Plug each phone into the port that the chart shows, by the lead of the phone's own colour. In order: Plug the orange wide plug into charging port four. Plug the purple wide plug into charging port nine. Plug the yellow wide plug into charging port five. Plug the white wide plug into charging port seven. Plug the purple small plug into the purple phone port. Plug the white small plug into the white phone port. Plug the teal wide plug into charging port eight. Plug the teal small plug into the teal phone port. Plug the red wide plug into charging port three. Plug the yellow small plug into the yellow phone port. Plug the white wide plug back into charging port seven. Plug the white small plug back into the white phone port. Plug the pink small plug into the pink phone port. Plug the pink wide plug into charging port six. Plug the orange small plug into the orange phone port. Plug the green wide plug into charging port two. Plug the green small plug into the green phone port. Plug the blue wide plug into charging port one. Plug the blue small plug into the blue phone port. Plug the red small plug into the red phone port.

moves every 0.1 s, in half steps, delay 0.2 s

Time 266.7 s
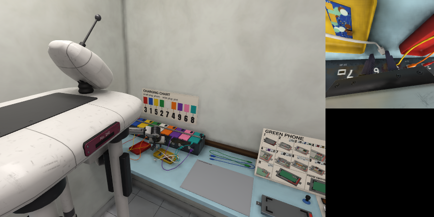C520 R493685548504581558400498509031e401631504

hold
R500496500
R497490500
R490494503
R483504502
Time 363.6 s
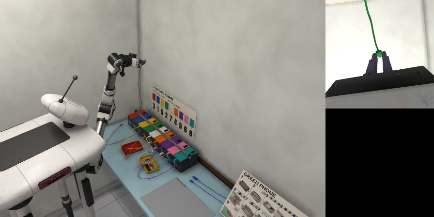C532 R467643619557532576420499561015e411711588

R419514614500478500500e455516508
R423518615500480502500e459514507
R426524612498482501500e466514506
R434536601498486501500e471524509
R443548591498490501500e474532512
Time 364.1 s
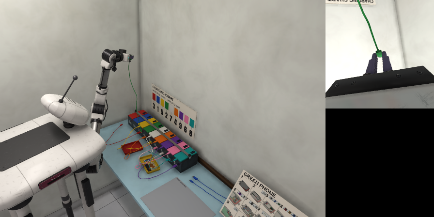C532 R444647652541534585410499544015e396715591

R452556581498494501500e476536515
R457556576496498501500e479536511
R460550571496498501500e484526508
R464542563498496501500e486520505
R468534554498496501500
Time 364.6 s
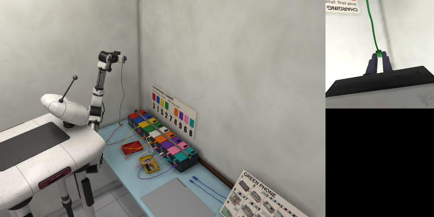C532 R432659671537537585408499540015e391722593

R475532543
R482536531498500501500
R487542521498502501500
R492542517498504501500
R493536511498506501500
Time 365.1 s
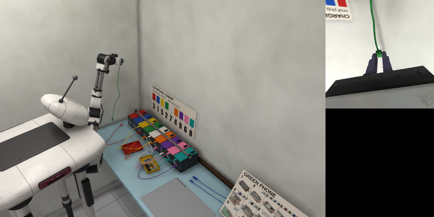C532 R425670683535539585408499539015e388728595

R496526507
R497516503498502500500
hold
hold
hold
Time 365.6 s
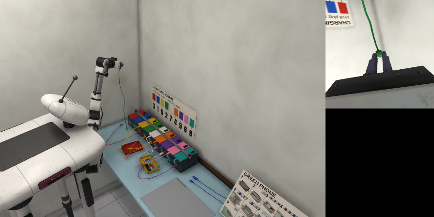C532 R424676685538541583409499542015e387733596

R500500500
hold
hold
hold
hold
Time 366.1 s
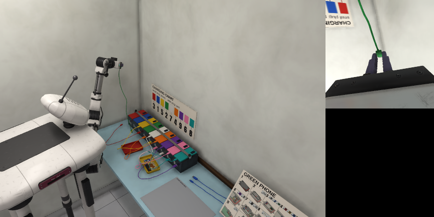C532 R424676685538541583409499542015e387733596

Re519504505
Re548512507
Re570510509
Re577508504
R500502502500498502500e582500499
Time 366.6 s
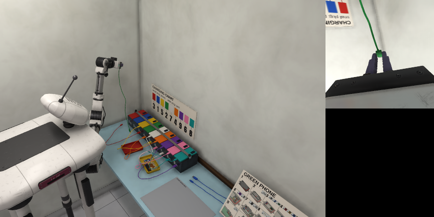C532 R424676685538540583409499542015e391734597

Re580494495
R500500502e577490490
Re571482486
Re573478481
R500502500e572474476
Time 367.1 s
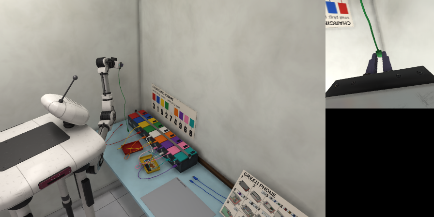C532 R424676685538541583409499542015e414733596

Re566468473
Re561462469
R500500500e556456466
Re553452461
R500500500500498502500e545448457
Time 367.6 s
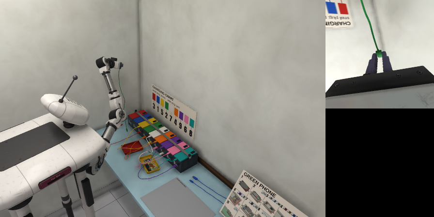C532 R424676685539540583410499543015e431724589

Re538442454
R500500500e530440452
Re524438450
Re517436448
Re508450459
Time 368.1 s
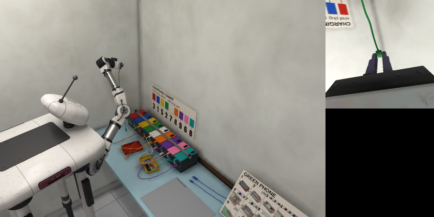C532 R424676685538540583410499543015e439713580

R500500498
hold
hold
hold
hold
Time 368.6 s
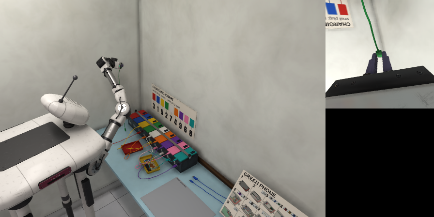C532 R424676685538541583409498542015e441703572

hold
hold
hold
hold
hold
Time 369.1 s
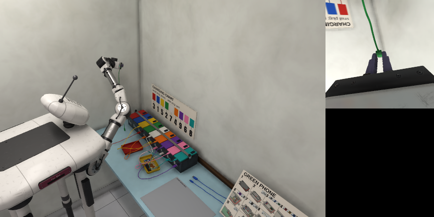C532 R424676685538540583409499542015e441703572

hold
hold
hold
hold
hold
